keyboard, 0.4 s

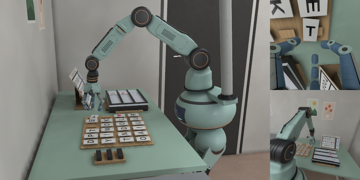R -237 475 1402, -4 100 6, -90 -6 43, 46, tips 0 -45 146, 21 12 147, -21 12 147. Base. Camera 541, 0 26 97, 100 0 0

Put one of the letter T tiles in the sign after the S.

> a2 f2 s12 k2 q16 l2
